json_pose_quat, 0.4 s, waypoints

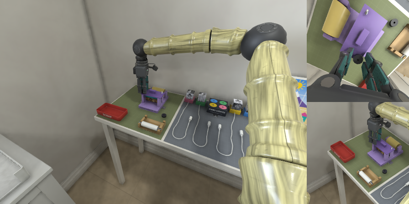R 796 -283 117, 0 0 -100, -81 58 0, 35. Base. Head -25 34. Camera 131 -39 497, 75 -35 -56, -42 -91 0
{"arm": {"position": [0.796, -0.283, 0.117], "rotation": [0.000, -0.457, 0.890, 0.000], "gripper": 0.035}, "base": [0.000, 0.000, 0.000], "head": [-0.438, 0.593]}

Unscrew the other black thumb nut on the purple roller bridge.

{"arm": {"position": [0.796, -0.284, 0.115], "rotation": [0.001, -0.459, 0.888, 0.000]}, "head": [-0.436, 0.594]}
